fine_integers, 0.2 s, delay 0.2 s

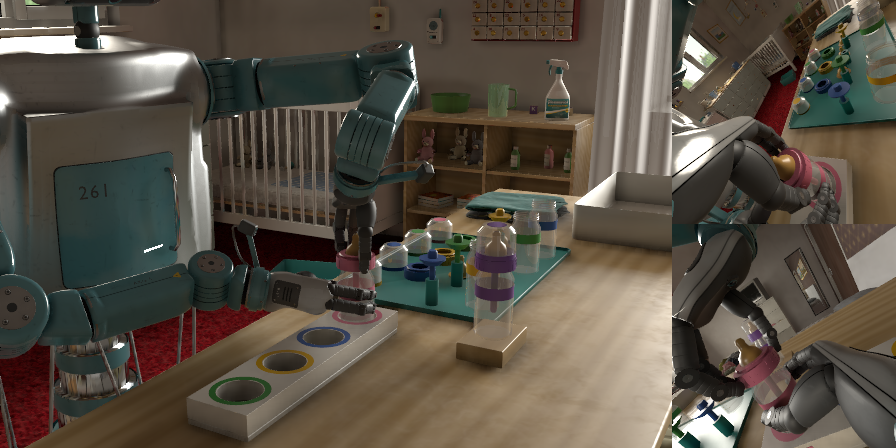R 420 235 874, 6 96 -26, 100 -7 0, 48, tips 15 16 124, 21 78 125, 4 79 125. L 419 238 931, 0 0 -100, 88 -47 0, 56, tips 17 -9 124, 21 -80 125, 4 -80 125. Base. Camera 1260 -578 1291, -71 66 -25, 68 73 -1
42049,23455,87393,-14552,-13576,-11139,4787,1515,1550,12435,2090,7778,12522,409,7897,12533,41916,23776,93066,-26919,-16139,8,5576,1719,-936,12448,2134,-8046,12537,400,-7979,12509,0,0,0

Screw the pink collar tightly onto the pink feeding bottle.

42046,23474,87388,-14545,-13557,-11131,3282,2004,6140,10734,2047,4648,11539,406,6124,12026,41906,23675,93128,-22584,-21784,13,6953,1581,-436,12452,2136,-8938,12537,399,-8815,12509,1,2,0
